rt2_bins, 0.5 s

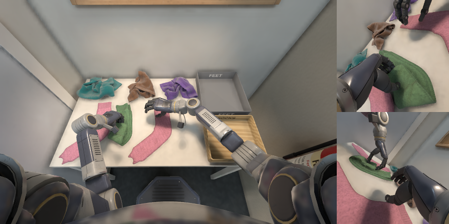R 494 89 865, 12 56 -82, 17 80 57, 50, tips 15 14 125, 21 79 126, 4 79 125, -13 80 122, -27 82 110. L 438 274 826, -3 1 -100, -95 31 3, 42, tips 15 -16 125, 21 -73 126, 4 -74 125, -13 -74 122, -28 -78 109. Base. Head 0 58. Camera 102 0 1508, 53 0 -85, 0 -100 0

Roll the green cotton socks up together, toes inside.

0 128 128 128 128 128 128 122 128 128 128 128 128 128 128 128 128 128 128 128 128 128 128 122 129 128 128 128 128 192 128 122 128 128 135 128 128 134 128 128 134 128 129 134 128 128 128 128 128 128
